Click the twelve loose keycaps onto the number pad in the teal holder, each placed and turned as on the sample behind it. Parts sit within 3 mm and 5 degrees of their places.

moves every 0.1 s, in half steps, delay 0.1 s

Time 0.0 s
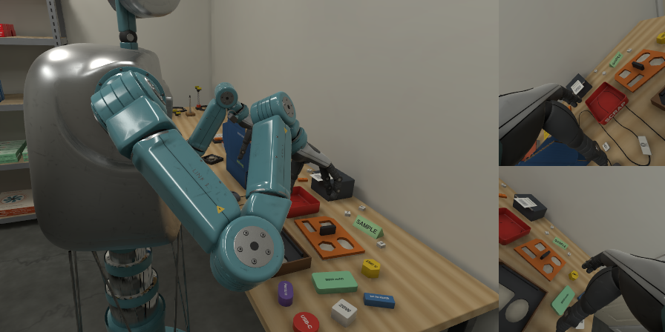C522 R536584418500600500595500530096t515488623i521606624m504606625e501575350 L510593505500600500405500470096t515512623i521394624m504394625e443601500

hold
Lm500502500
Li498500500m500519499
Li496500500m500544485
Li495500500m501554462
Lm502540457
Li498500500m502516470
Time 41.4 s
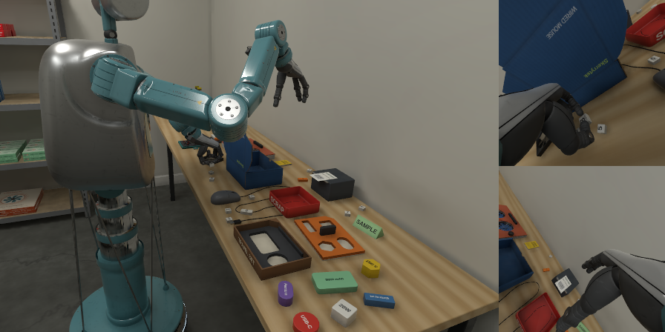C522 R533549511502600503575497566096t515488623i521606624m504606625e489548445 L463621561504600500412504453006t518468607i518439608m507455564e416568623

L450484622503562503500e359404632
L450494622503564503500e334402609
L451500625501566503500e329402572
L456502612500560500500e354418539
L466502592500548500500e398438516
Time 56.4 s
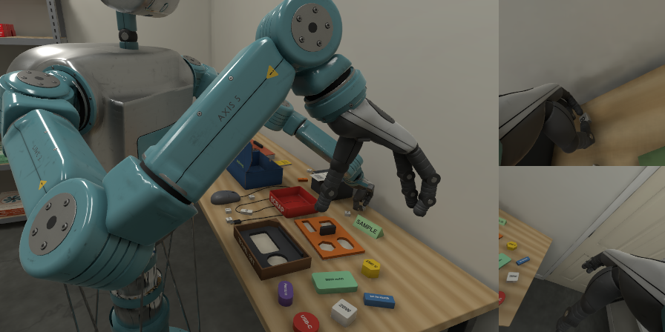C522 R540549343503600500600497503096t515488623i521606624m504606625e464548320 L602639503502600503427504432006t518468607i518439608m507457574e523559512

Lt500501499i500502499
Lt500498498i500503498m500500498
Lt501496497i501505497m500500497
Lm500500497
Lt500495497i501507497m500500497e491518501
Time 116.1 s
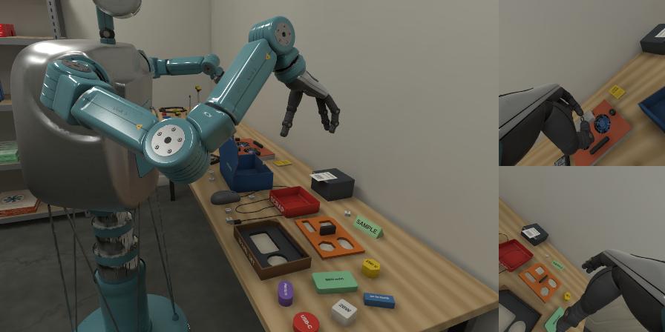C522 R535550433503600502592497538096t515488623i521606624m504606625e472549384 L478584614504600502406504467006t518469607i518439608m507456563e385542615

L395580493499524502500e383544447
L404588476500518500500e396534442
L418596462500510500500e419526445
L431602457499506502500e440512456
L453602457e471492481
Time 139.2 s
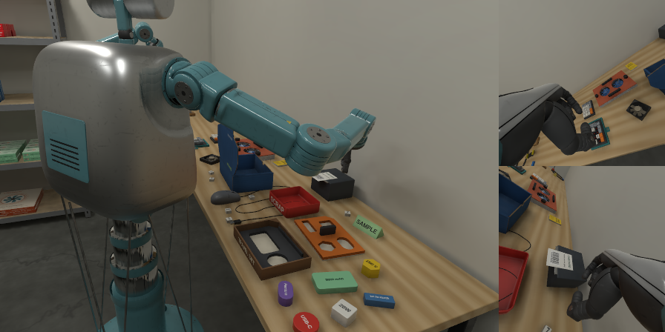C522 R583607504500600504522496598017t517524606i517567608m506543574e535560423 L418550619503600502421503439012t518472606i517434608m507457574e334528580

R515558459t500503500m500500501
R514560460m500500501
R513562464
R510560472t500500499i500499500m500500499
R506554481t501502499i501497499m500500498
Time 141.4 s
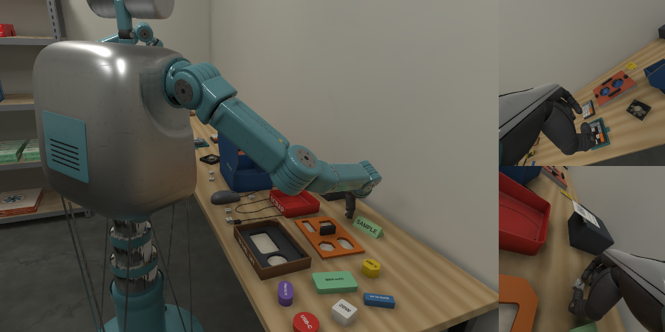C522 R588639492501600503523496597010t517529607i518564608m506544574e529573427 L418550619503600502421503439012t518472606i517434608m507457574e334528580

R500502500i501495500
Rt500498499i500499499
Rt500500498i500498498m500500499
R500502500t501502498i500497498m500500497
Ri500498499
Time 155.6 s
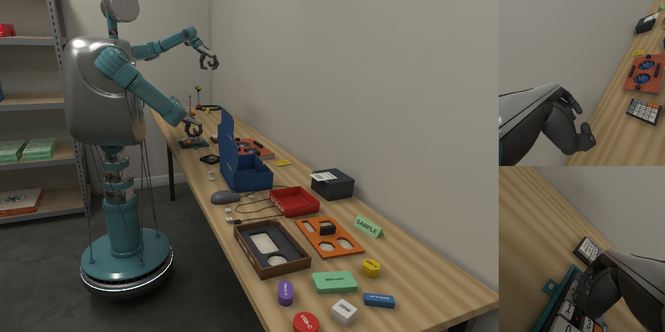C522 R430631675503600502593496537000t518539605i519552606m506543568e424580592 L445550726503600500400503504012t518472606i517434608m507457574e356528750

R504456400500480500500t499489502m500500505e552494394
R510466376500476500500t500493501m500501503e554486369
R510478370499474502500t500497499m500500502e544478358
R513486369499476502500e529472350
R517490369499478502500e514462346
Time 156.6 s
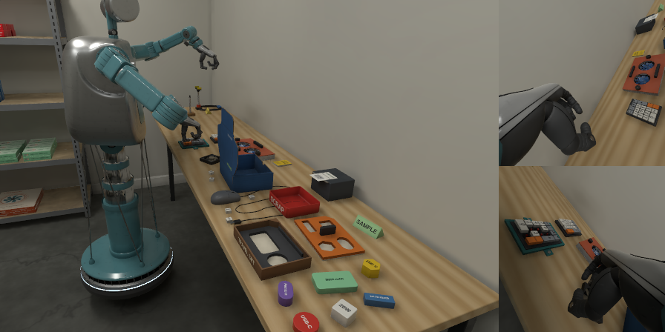C522 R438620612503600503572496569012t518528606i517566608m506543574e429560518 L445550726503600500400503504012t518472606i517434608m507457574e356528750

R534506371497490501500
R536506372498492499500
R537508373
R538512375
R540514376
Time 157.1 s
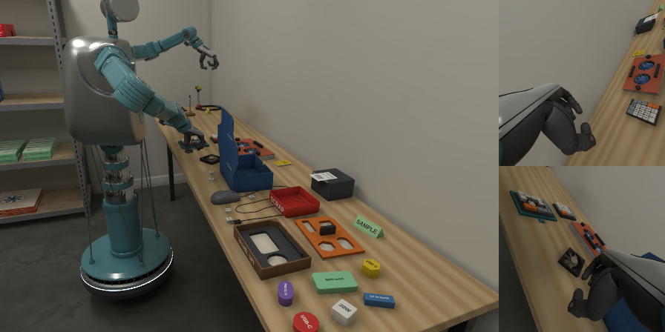C522 R447622578503600503567496574012t518528606i517566608m506543574e410540495 L445550726503600500400503504012t518472606i517434608m507457574e356528750

R544516378500504500500
R544518382500506500500
R540518402500506500500
R534518423500508500500
R529518434500508500500
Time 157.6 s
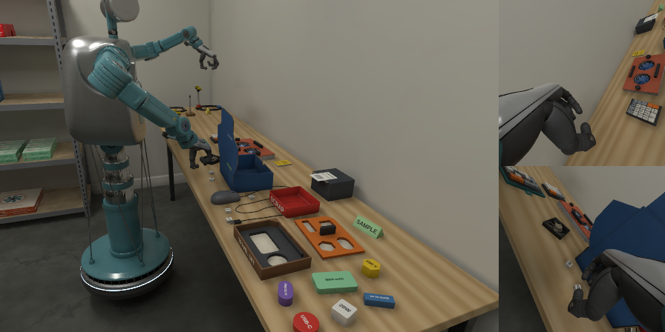C522 R458626548503600503570496571012t518527606i517566608m506543574e402533491 L445550726503600500400503504012t518472606i517434608m507457574e356528750

R530518437498508499500
R530522443498508499500
R528528449500508500500
R527530455500508500500
R521528470
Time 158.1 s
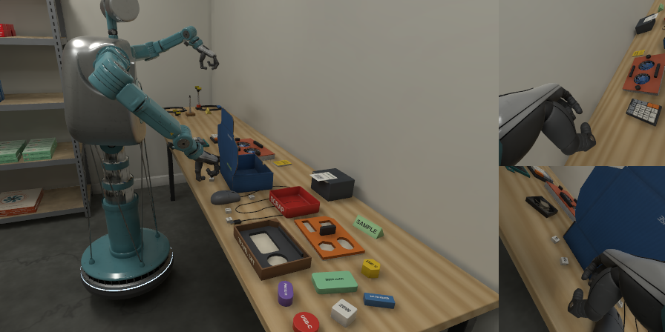C522 R466633533503600502576496565012t518527606i517566608m506543574e404535492 L445550726503600500400503504012t518472606i517434608m507457574e356528750

R516524487500502500500
R514514503
R514506512
R515500515
R517498516
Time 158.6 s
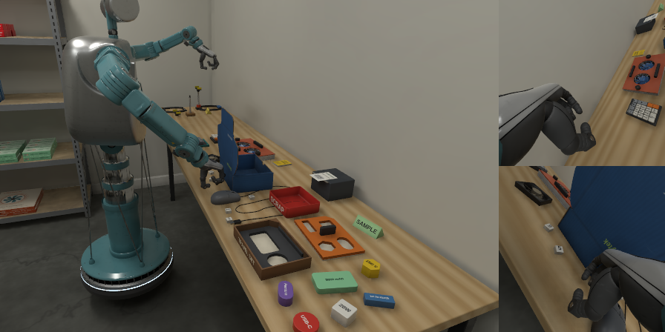C522 R471637532503600502577496564012t518527606i517566608m506543574e407539494 L445550726503600500400503504012t518472606i517434608m507457574e356528750

R515500517
R515500515
R515500515e518498508
R515500517e520502510
R517498516
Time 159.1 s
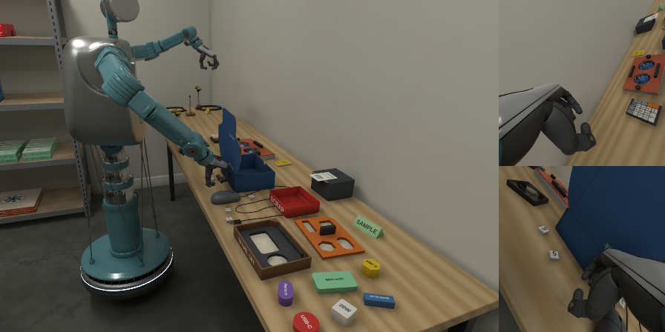C522 R476636537503600502577496564012t518527606i517566608m506543574e411540496 L445550726503600500400503504012t518472606i517434608m507457574e356528750

R514502514
R515500515
R513500512
Ri500501500
R502500501
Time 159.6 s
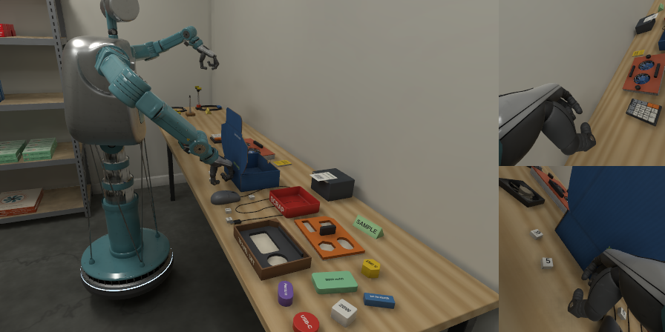C522 R478637540503600502577496564012t518527606i517566608m506543574e414541497 L445550726503600500400503504012t518472606i517434608m507457574e356528750

hold
hold
hold
R503500503i500499500
R507500509
R514500514
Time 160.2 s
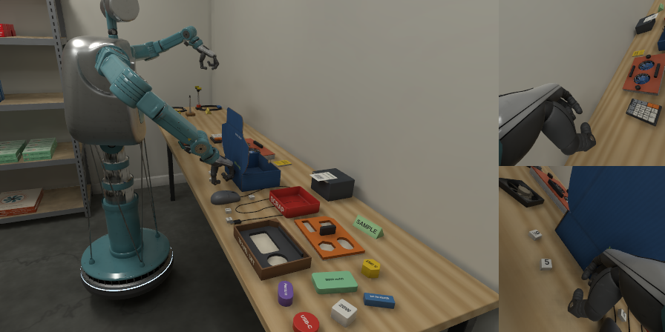C522 R479637541503600502577496564012t518527606i517566608m506543574e414541498 L445550726503600500400503504012t518472606i517434608m507457574e356528750

R517500516
R517500516
R517500516i500501500
R515500515
R512500513
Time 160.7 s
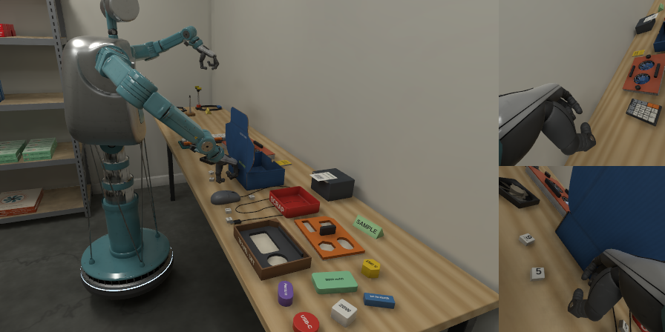C522 R484636545503600502577496564012t518527606i518566608m506543574e418542501 L445550726503600500400503504012t518472606i517434608m507457574e356528750

hold
R504500502
hold
hold
R491498496
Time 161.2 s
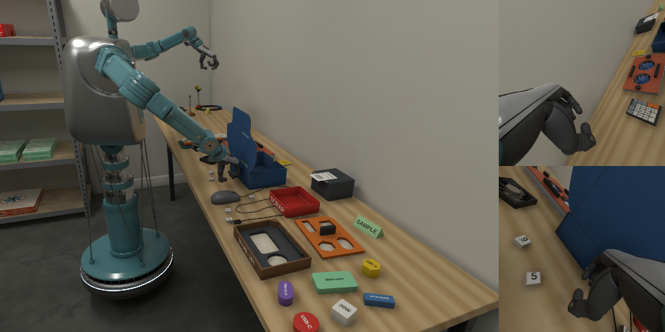C522 R485636546503600502577496564012t518527606i518566608m506543574e419542501 L445550726503600500400503504012t518472606i517434608m507457574e356528750

R480496492
R467488484
R461480484
R469470491500494500500
R481464503500486500500
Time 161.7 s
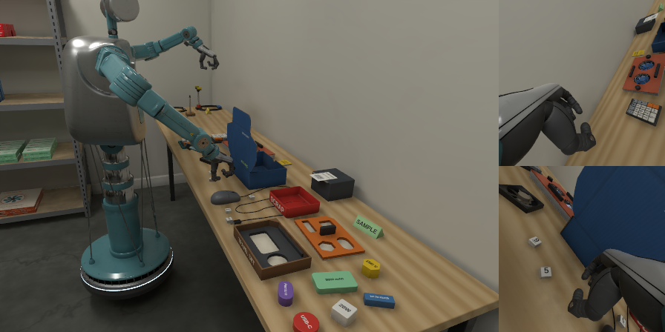C522 R477632543503600502576496565012t518527606i518566608m506543574e412538496 L445550726503600500400503504012t518472606i517434608m507457574e356528750

R486470514499474502500
R483478521499460502500
R477484523500450500500
R475488529502442501500
R472496532502436501500
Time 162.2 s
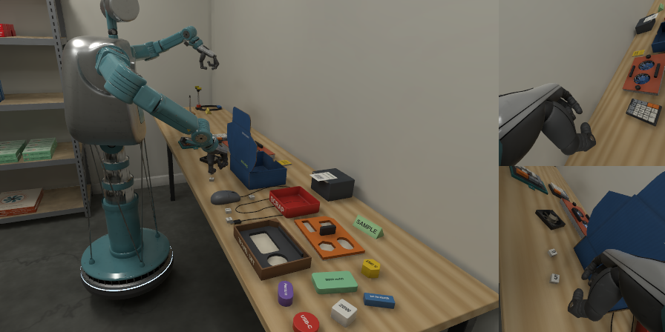C522 R471626549501600503541497591012t518527606i518566608m506543574e412538496 L445550726503600500400503504012t518472606i517434608m507457574e356528750

R474506532500440500500
R476512527500448500500
R484516517500464500500
R492516508500480500500
R497512503
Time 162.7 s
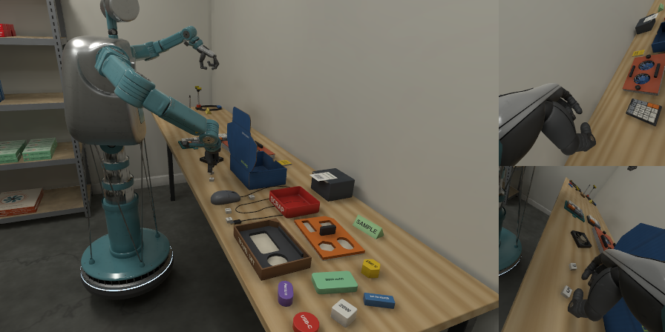C522 R466629554500600504508496600012t518527606i518566608m506543574e417542499 L445550726503600500400503504012t518472606i517434608m507457574e356528750

hold
R500502500500500500500
hold
hold
R502516501
R502530501
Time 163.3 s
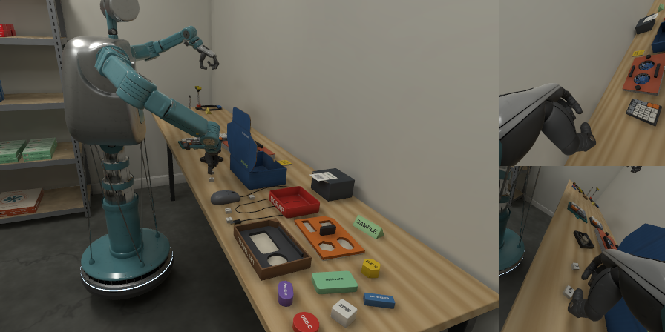C522 R466631554500600504507496600012t518527606i518566608m506543574e417543500 L445550726503600500400503504012t518472606i517434608m507457574e356528750

R500536500
R500534500
R501526498
R500518500
hold
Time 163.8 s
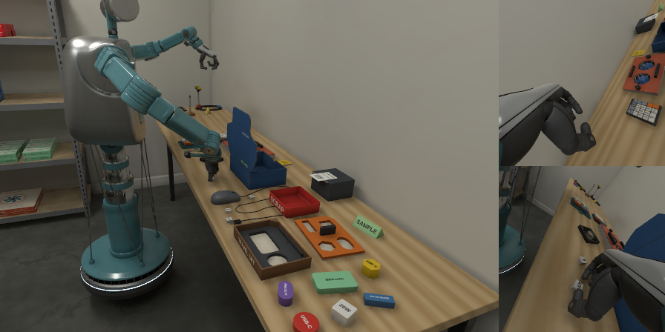C522 R466639554500600504507496600012t518527606i518566608m506543574e419547503 L445550726503600500400503504012t518472606i517434608m507457574e356528750

R500504500t500502500i500497500
Rt500504500i500495500
R500504500
Rt500503500i501495500
Ri501495500
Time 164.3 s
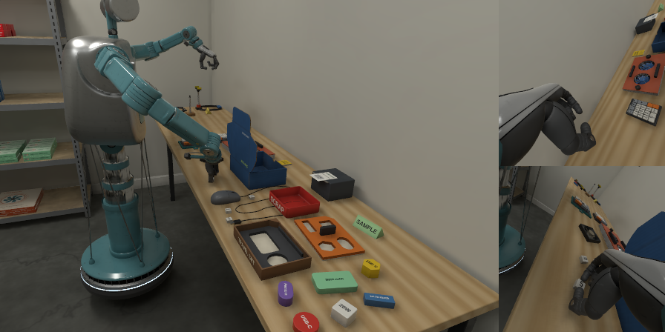C522 R467640554500600504508496600006t518531606i518562608m506543574e420547503 L445550726503600500400503504012t518472606i517434608m507457574e356528750

Rt500498500i500499499
Rt500500499i500498498m500500499
Rt500503498i500497497m500500497
Rt501505498i501496498
R500498500t501505498i501495498m500500497
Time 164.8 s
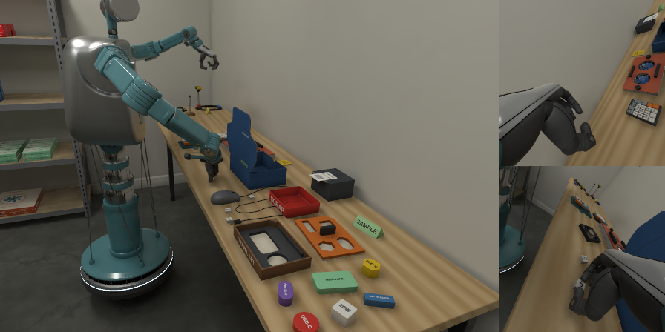C522 R467640554500600504508496600006t518531606i518561607m507543572e420547503 L445550726503600500400503504012t518472606i517434608m507457574e356528750

R500496500i501494498m500500497
R499486502t500504498m500500497e502486496
R498472506m500500497
R492456529500506500500
R479444563500514500500m500500497
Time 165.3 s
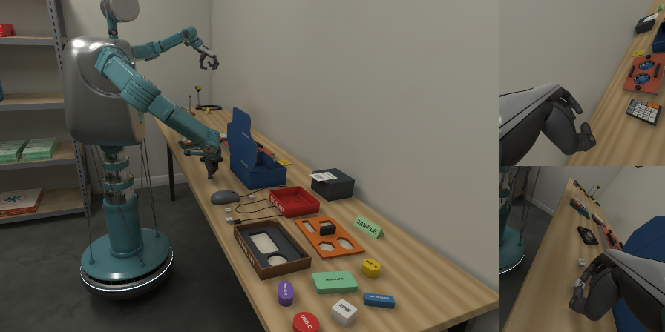C522 R466634556500600503509497600005t518532606i518561608m507543567e419544501 L445550726503600500400503504012t518472606i517434608m507457574e356528750

R472444584500522500500
R470458589500524500500m500500497
R470472587500522500500
R472480584502522501500
R473484582502522501500m500502499
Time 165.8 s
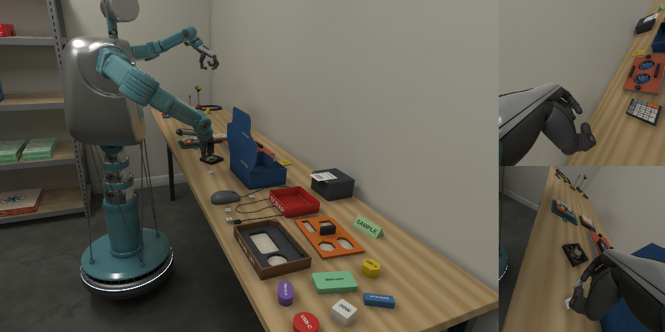C522 R458624579501600503528497596005t518532606i518561608m507543564e420540501 L445550726503600500400503504012t518472606i517434608m507457574e356528750

R472488579502522501500
R471490585500526500500e525542530
R467492601500534500500
R463492615500540500500
R463492621503540499500
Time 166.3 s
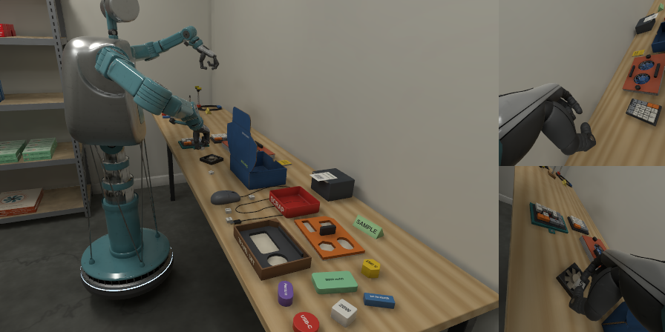C522 R449621604501600502552498585006t518532606i518561608m507545563e429553513 L445550726503600500400503504012t518472606i517434608m507457574e356528750

R462494625503540499500
R460500624501542498500e538584639
R460504624500540500500e525576655
R458506623500538500500e505568662
R458510623498536499500e487560663
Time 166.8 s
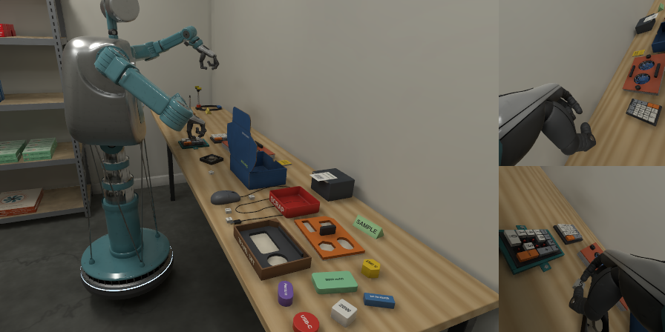C522 R437622641502600502582497558006t518532606i518561608m507545563e436574550 L445550726503600500400503504012t518472606i517434608m507457574e356528750

R458514623498532499500e469546660
R457520619501528498500e458534645
R463528606501524498500e451522625
R471532581501518498500e456514592
R483530547500510500500
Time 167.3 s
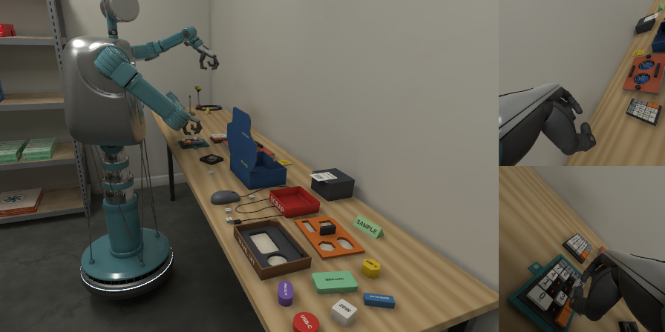C522 R428627666503600501592497538006t518532606i518561608m507545563e425582586 L445550726503600500400503504012t518472606i517434608m507457574e356528750

R492524520
R498514506
R499506502503500499500
hold
hold
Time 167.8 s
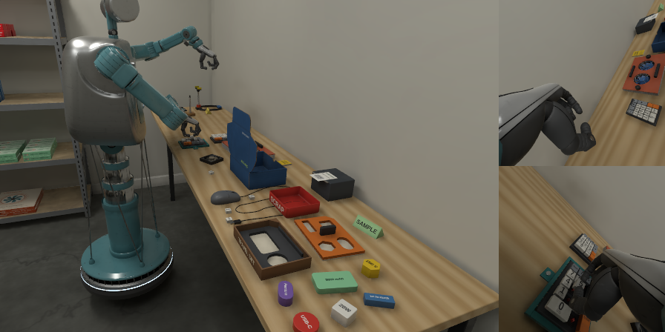C522 R427631669504600501593496537006t518532606i518561608m507545563e423583588 L445550726503600500400503504012t518472606i517434608m507457574e356528750

hold
R501504498504498502500
R501510498506498502500
R501514498504498502500
R501512498
R500510500
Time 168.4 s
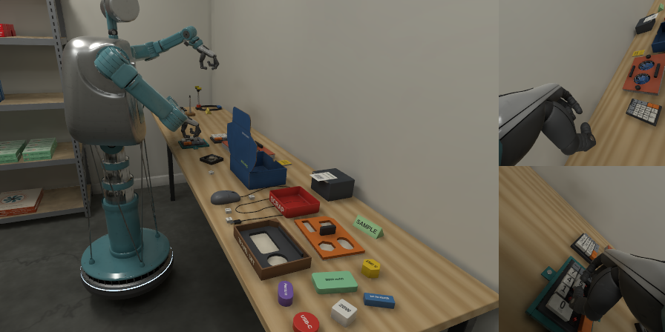C522 R427633669502600504592496538006t518532606i518561608m507545563e423584586 L445550726503600500400503504012t518472606i517434608m507457574e356528750

R500508500t499503498i501495498
R500506500t499501499i500498499
R500504500t500499500i500501500
Rt501498500
R500500500t501497500i500503500
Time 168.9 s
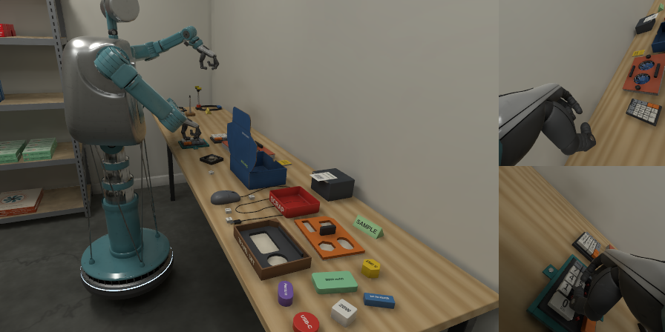C522 R427635669503600504592496538007t518531606i518561608m507545563e422585586 L445550726503600500400503504012t518472606i517434608m507457574e356528750

R500494500t500497500
R500488500t499502500i500499500m500498512
R500490500498500499500i500497499m500498511
R503496499494500498500t499502500i500498500
Ri500499500
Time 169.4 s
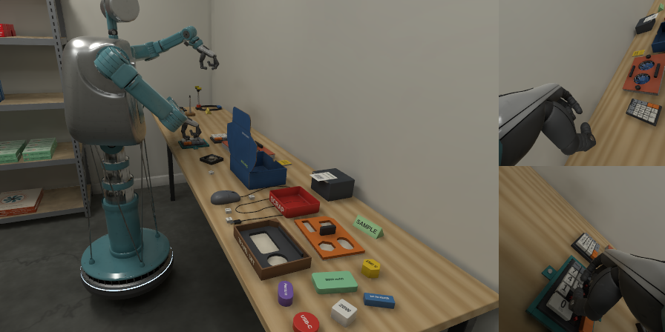C522 R427633669503600503592496538006t518531606i518561607m507543573e423584587 L445550726503600500400503504012t518472606i517434608m507457574e356528750

R500500500t500503499i500497499m500501499
Rt500500499i500499500m500500501
Rt500501500i500501500
Rt500501501i500498501
R500502500t500504501i500496501
R501504498t500504500i500495500
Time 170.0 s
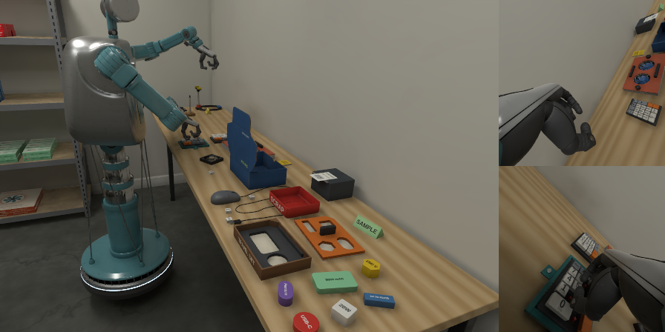C522 R427633668503600502592496538003t517533606i518559608m507543574e422584587 L445550726503600500400503504012t518472606i517434608m507457574e356528750

R501504498t500504500i501495500
R500504500i501495500
R500504500i501495500
R500504500t500502500
R500508500t500504500
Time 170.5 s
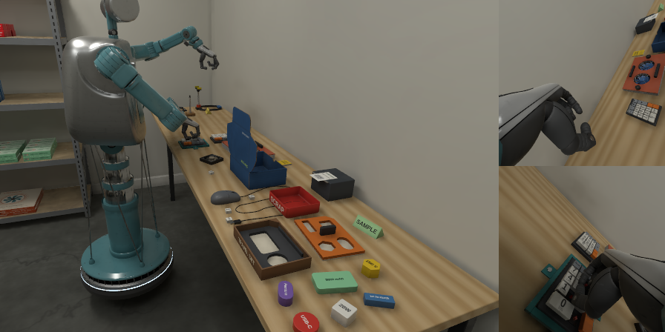C522 R427634668503600502592496538000t518538607i519552608m507543574e422584587 L445550726503600500400503504012t518472606i517434608m507457574e356528750

R500514500t500504500
R498518499t500504500
R499524497t500500499i500498499
R499526497t501502498i501496498m500500498
R499528497t501504498i501494498m500500497
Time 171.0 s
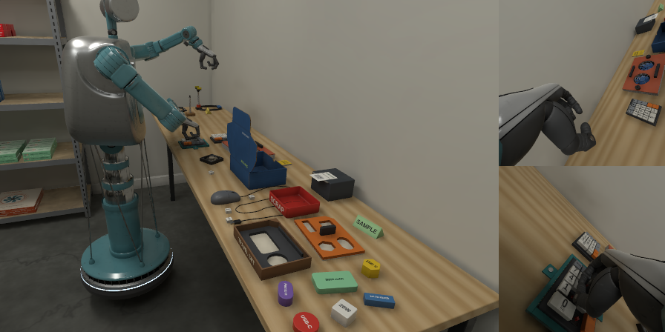C522 R428635669504600503592495538000t517540605i520551607m507543574e422585587 L445550726503600500400503504012t518472606i517434608m507457574e356528750

Rm500500497
R497526497m500500497
Rm500500497
hold
R497524497m500500497
R497508497
